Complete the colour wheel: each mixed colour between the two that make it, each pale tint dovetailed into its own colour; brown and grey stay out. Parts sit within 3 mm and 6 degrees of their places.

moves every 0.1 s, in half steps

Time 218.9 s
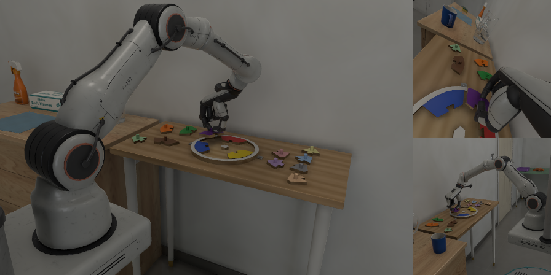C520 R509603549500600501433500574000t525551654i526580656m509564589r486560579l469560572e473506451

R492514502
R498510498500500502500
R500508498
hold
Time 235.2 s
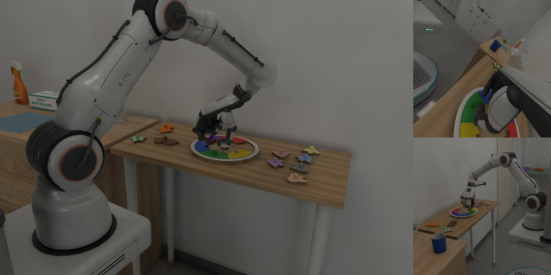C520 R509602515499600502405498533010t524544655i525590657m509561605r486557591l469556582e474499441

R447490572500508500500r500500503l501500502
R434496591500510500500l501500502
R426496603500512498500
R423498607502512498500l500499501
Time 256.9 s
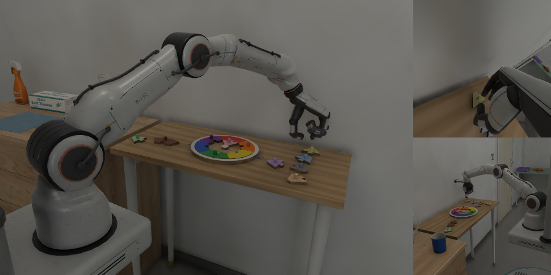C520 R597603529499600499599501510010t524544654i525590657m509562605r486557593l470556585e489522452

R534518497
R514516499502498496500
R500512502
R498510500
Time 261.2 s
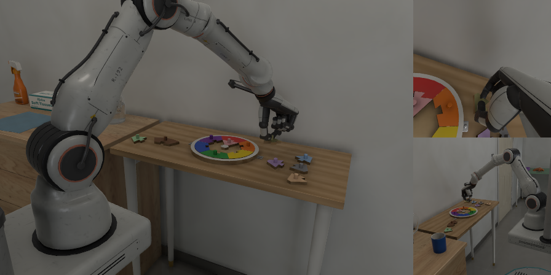C520 R559601525503600500573498568000t525551654i526579657m509564589r486560580l469559572e470493435

R395500487500456504500
R397500488500458504500
R399502488500458504500
R401504488500456506500
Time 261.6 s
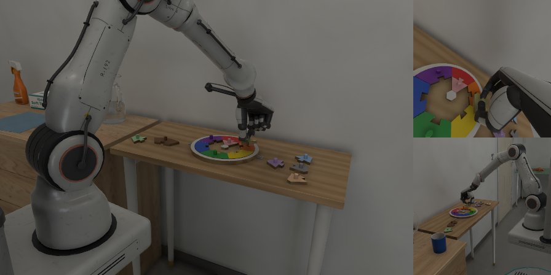C520 R538601523503600500549498587000t525551654i526579657m509564589r486560580l469559572e461486429

R415510490500464506500
R440514493502474504500
R468516497502486504500
R488514499500494504500
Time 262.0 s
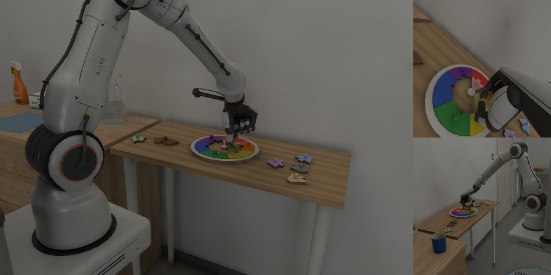C520 R526604522502600501534498594000t525551654i526579657m509564589r486560580l469559572e458484426

R498512498
R500508498
R500504498
hold
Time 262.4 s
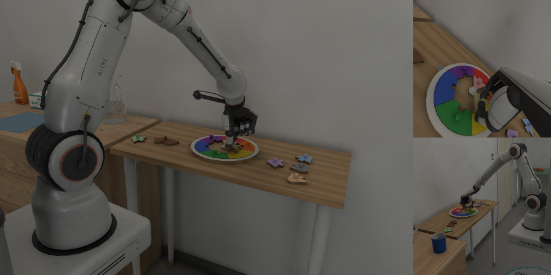C520 R526606522501600501533499594000t525551654i526579657m509564589r486560580l469559572e459485427

hold
hold
R498502500504504498500
R498504500504510498500
R500504498
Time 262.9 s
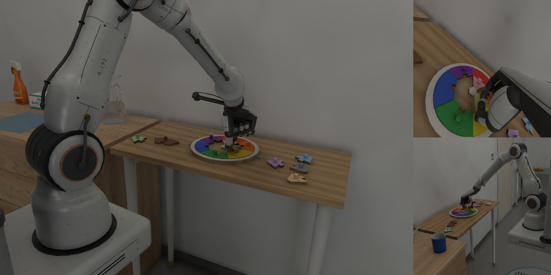C520 R526607522502600502537497593000t525551654i526579657m509564589r486560580l469559572e459484427

R502502500502502498500
R504502500
R502502500
hold
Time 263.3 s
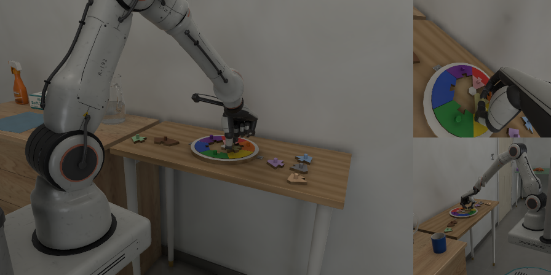C520 R527608522503600503537496593000t525551654i526579657m509564589r486560580l469559572e459485427

R498500500
hold
R496500496
R498500494
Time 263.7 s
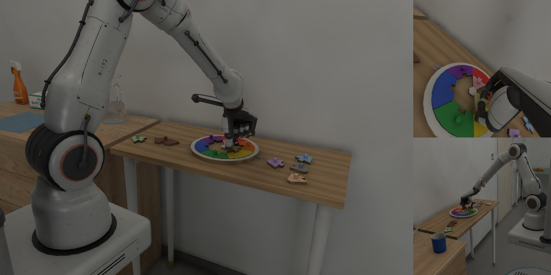C520 R527608522503600503537496593000t525551654i526579657m509564589r486560580l469559572e459485428

R502500496
R502504498
R500506500
R498506500
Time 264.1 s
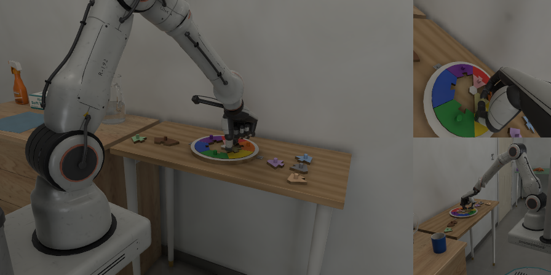C520 R527610522503600503537496593000t524551654i526579657m509564589r486560580l469559572e460485428

R498504498
R498502498
hold
hold
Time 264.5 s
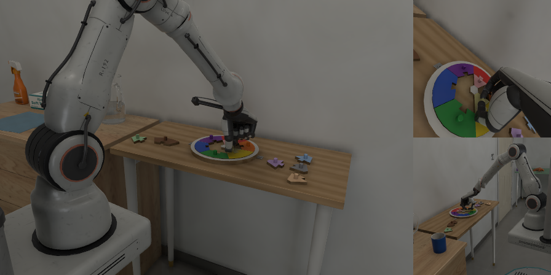C520 R527611522503600503537496593000t524551654i526579657m509564589r486560580l469559572e460485428

Rt501505498i501495497r500501499
Rt500502499i500498499
Rt500499500i500501500r500499500
Rt500499500i500501500r500499500
Rt500498500i500502500
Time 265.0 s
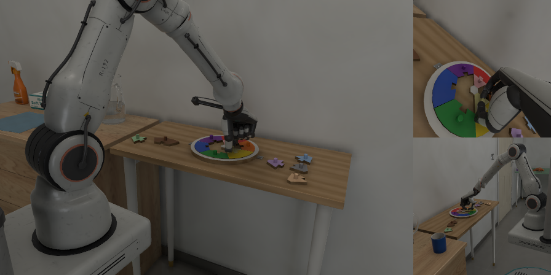C520 R527610522503600503537496593002t524549654i526581657m509564589r486560580l469559572e460485428

Rt500498500i500502500
Rt500494501i499507500m500499502r500500502l500499502
Rt500494500i499507500m500499508r500499502
Rt500497500m500499508r500498509l500499506
Rm500500509r500498506l502496506
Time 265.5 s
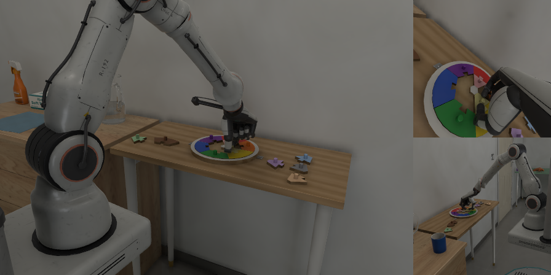C520 R527611522503600503537496593011t524543655i525588657m509562596r486559583l469558575e460485428

Rm500500508l501498508
R500492498m499499507r500500503
R500484498m499500503l500501504
R500474498m500500502r500500503
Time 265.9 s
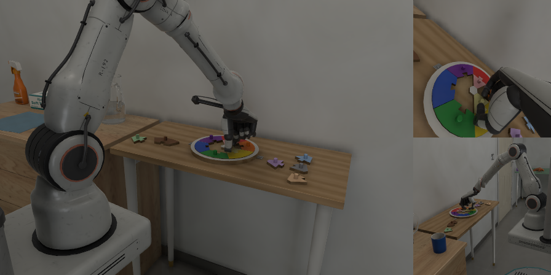C520 R527609522503600503537496593010t524544655i525589657m509562604r486558589l469556582e459485428

R500468498r500500503l501500502
R510466498500504500500r499500503
R524468495500508500500
R554476490498516502500r500500502
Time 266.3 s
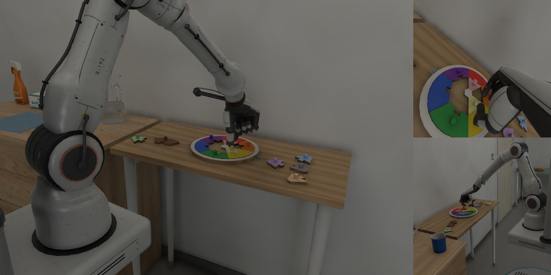C520 R529602522503600503540496592010t524544655i525589657m509562605r486558593l470556584e458484426

R585488484498526502500
R613496479498534500500
R629498476498540500500
R639498476498544500500
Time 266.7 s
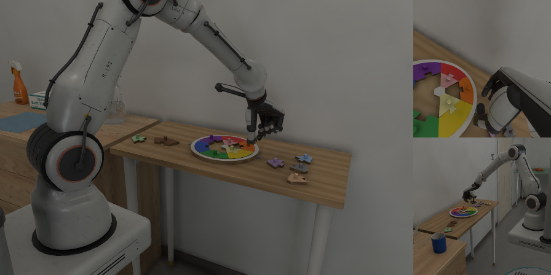C520 R552601518501600501560498580010t524544655i525589657m509562605r486557594l470556585e466488428

R639498476500544498500
R633500476500542498500
R625506477498538498500
R601512482498530496500
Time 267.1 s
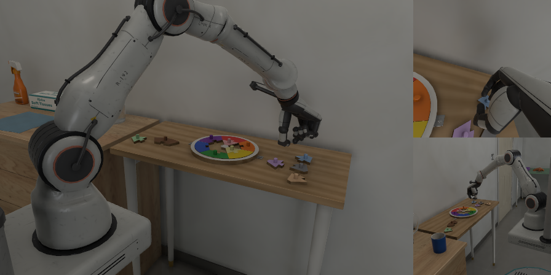C520 R580602512499600500582501557010t524544655i525589657m509562605r486557594l470556585e479497433

R570516489498522496500
R538516492500514496500
R514516497
R500514500
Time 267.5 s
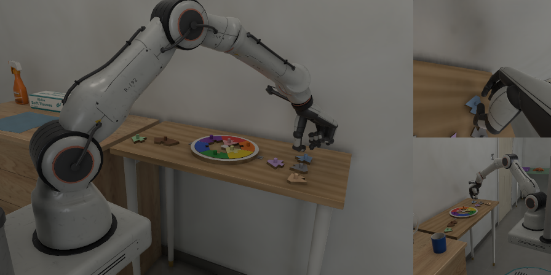C520 R591606510499600500588500548010t524544655i525589657m509562605r486557594l470556585e485503435

R496510500
R498506500
R498502500
hold
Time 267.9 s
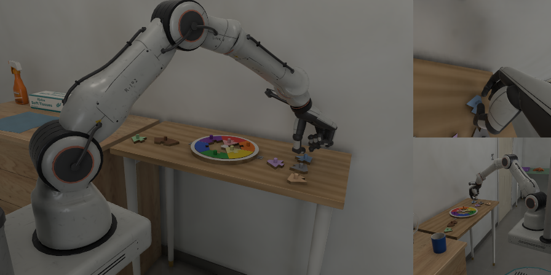C520 R591607510500600500588500548010t524544655i525589657m509562605r486557594l470556585e485503436

hold
R500504498
R500512498
R500518498
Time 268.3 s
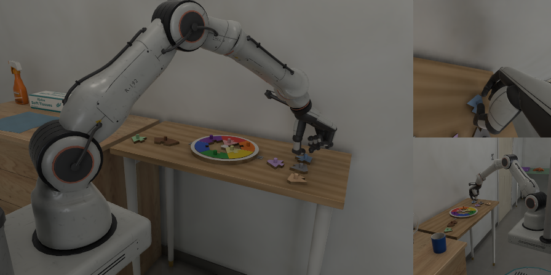C520 R591609510500600500588500548010t524544655i525589657m509562605r486557594l470556585e485504436

R498518498500500498500t500503500i500497499
R498512498t500505500i500494500
R498506500
Rt500503500i500495500
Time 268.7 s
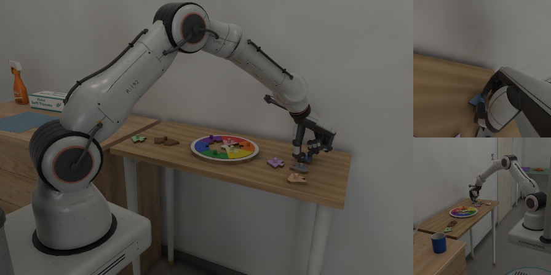C520 R591612510501600500588499548004t524548654i525585657m509562605r486557594l470556585e486505436

Rt500502500i501494500
Rt500502500i501494500
Rt500503500i500498500
Rt500501499i500498498r500500499
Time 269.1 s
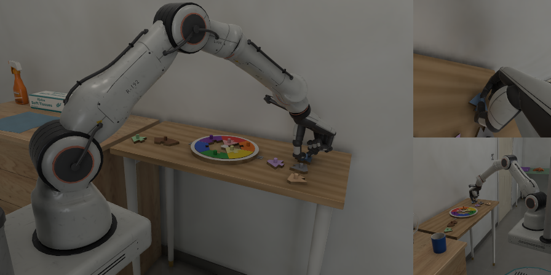C520 R591612510501600500588499548000t524550655i526580658m509562605r486557594l470556585e486505436

Rt501504497i501496496m500500496r500500496l500500497
Rt501506496i501493495l501500496
Rt501506497i501494497m500500495r500500496
Rt501506498i501493498m500500495r500500496l501501496
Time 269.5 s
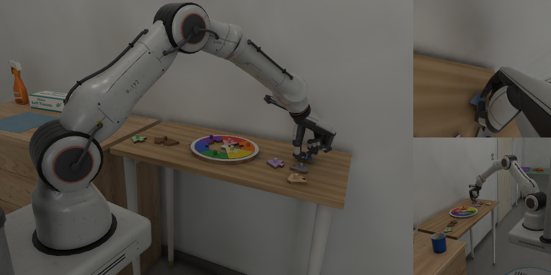C520 R591612510501600500588499548000t524551653i526580656m509562601r486557590l470556581e486505436

R498492498r500500496
R498484498t501506498m500500496r499500496l501501497
R498472500m500500496r499501496l500501497
R494464500
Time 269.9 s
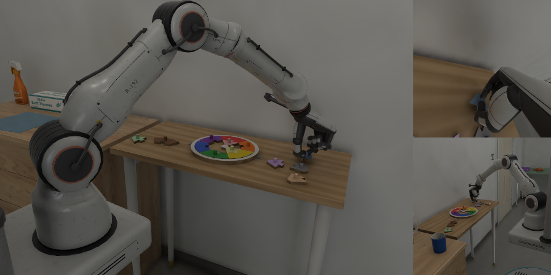C520 R591610510501600500588499548000t524551654i526579657m509562596r486557585l470557577e485504436

R480460503500504500500m500500496r500501496l500501497
R460464508500508500500m500500496r500501496l500501497
R431470515500512500500
R407480518498516500500m500501497r500502498l500501498
